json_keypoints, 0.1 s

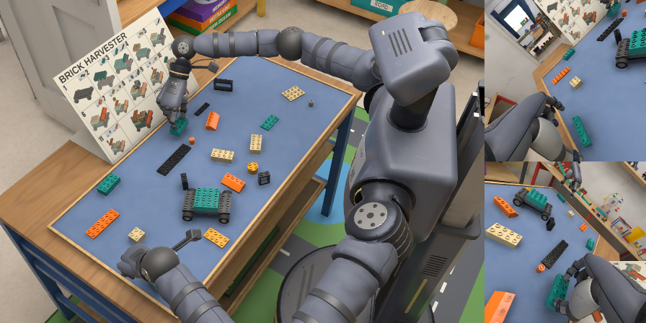R 652 -213 799, 0 0 -100, 15 99 0, 21, tips 15 23 124, 15 73 125, 6 45 63, -10 43 56, -22 41 51. L 548 296 809, 0 0 -100, -87 50 0, 56, tips 15 2 125, 15 -95 126, 6 -44 74, -10 -40 66, -21 -39 59. Base. Camera 191 772 1859, 17 -63 -76, -97 -25 0
{"right": {"points": [652.3, -213.0, 919.4, 648.7, -233.5, 799.4, 655.0, -192.8, 799.4], "thumb": [15.1, 22.7, 124.0], "index": [15.4, 72.9, 125.0], "middle": [6.0, 44.8, 62.7], "ring": [-10.0, 43.4, 55.7], "little": [-21.8, 41.4, 50.8]}, "left": {"points": [547.5, 296.1, 928.9, 514.8, 315.2, 808.8, 580.9, 277.1, 809.0], "thumb": [15.0, 2.1, 124.7], "index": [15.0, -95.0, 125.8], "middle": [6.1, -43.6, 74.3], "ring": [-9.6, -39.9, 65.9], "little": [-21.3, -39.2, 59.4]}, "base": [0.0, 0.0, 0.000]}

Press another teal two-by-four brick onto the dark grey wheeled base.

{"right": {"points": [637.8, -180.6, 944.3, 635.7, -193.8, 824.3, 638.8, -167.8, 824.3], "thumb": [15.1, 25.7, 124.0], "index": [15.4, 69.9, 125.0], "middle": [6.0, 44.8, 64.6], "ring": [-10.0, 42.4, 57.7], "little": [-21.8, 41.4, 52.8]}, "left": {"points": [547.1, 296.4, 929.1, 514.5, 315.4, 809.0, 580.6, 277.4, 809.2], "thumb": [15.1, 2.0, 124.7], "index": [15.0, -95.2, 125.8], "middle": [6.1, -43.6, 74.2], "ring": [-9.9, -40.3, 65.5], "little": [-21.1, -39.2, 59.4]}}
